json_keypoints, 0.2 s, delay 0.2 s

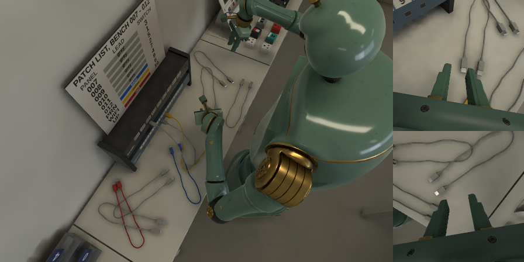R 406 -337 175, 17 18 -97, 71 -71 -1, 33. L 379 -19 94, 41 -57 -71, -82 -58 -1, 25. Base. Camera 165 437 998, 21 -35 -91, -88 -47 -2
{"right": {"points": [386.4, -359.0, 291.0, 387.7, -318.8, 175.0, 424.9, -356.1, 174.4]}, "left": {"points": [329.6, 48.4, 179.6, 360.7, -32.4, 93.7, 397.1, -6.5, 94.1]}, "base": [0.0, 0.0, 0.000]}

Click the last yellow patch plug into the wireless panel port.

{"right": {"points": [386.4, -359.1, 291.0, 387.8, -319.0, 174.9, 425.0, -356.3, 174.4]}, "left": {"points": [316.7, 57.0, 157.8, 323.0, -29.7, 72.1, 365.3, -15.4, 72.4]}}
